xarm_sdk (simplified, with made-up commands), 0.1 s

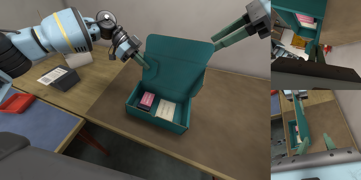R 566 -151 270, 23 56 -80, 96 -24 11, 50. L 559 45 162, -20 -80 -57, 97 -24 -1, 5. Base. Head 13 48. Camera 218 17 396, 65 15 -75, 22 -98 0
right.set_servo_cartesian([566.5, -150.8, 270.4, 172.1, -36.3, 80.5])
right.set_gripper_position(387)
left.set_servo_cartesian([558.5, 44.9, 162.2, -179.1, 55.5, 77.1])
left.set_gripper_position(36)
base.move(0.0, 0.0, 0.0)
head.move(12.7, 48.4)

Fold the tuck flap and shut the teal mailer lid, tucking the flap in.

right.set_servo_cartesian([578.4, -77.5, 280.8, 168.2, -32.2, 82.2])
left.set_servo_cartesian([558.6, 45.3, 162.2, -179.1, 55.5, 77.1])
left.set_gripper_position(1)
head.move(12.8, 48.3)
